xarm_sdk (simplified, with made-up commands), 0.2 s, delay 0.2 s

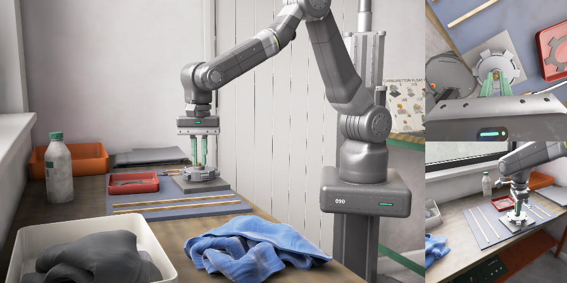R 394 -445 79, 0 0 -100, 18 -98 0, 13. Camera 1455 -118 312, -95 -26 -16, -26 97 -1
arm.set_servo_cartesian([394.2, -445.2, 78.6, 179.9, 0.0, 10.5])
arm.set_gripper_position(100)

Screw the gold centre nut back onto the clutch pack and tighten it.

arm.set_servo_cartesian([394.5, -445.1, 78.7, 180.0, 0.1, -32.9])
arm.set_gripper_position(216)
